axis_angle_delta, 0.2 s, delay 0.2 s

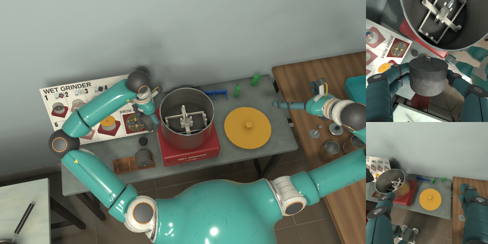R 333 -315 497, 73 21 -65, 25 -97 -2, 126, tips 0 -75 146, 12 74 147, -12 74 147. L 445 159 297, -4 -5 -100, -86 -51 6, 65, tips 0 43 145, 12 -39 147, -12 -39 147. Base. Camera -155 161 1402, 45 -10 -89, -19 -98 1

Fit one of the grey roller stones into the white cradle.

right position: 0.0 0.0 0.0
left position: 1.8 -5.8 3.0; rotation: 0.06 -0.09 -0.99 16.9; gripper: 5.0; thumb: 0.0 -1.7 -0.2; index: 0.0 1.4 -0.2; middle: 0.0 1.4 -0.2
base: 0.0 0.0 0.0
